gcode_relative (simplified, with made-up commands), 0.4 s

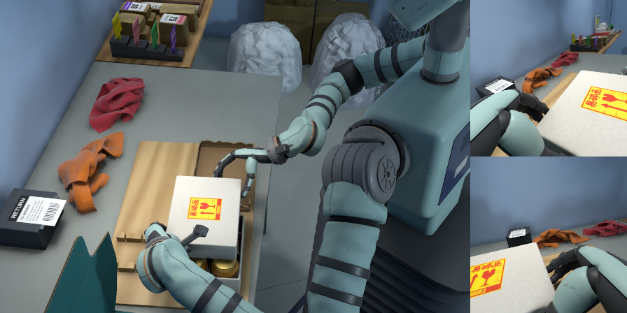R 323 254 143, -3 79 -62, 100 4 0, 61, tips 11 -2 105, 17 76 105, 3 67 105. L 303 439 145, 3 -57 -82, -100 -4 -1, 53, tips 11 -7 104, 17 -76 106, 3 -68 105. Base. Camera -213 823 1037, 47 -52 -72, -74 -67 -1

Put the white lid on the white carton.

T1 G91 G1 X-20.9 Y4.5 Z-0.2 A0.0 B0.0 C0.0 S45.8
T2 G91 G1 X-20.1 Y4.3 Z0.5 A0.0 B0.0 C0.0 S37.9
T2 M100 (thumb) 1.6 -0.2 0.4
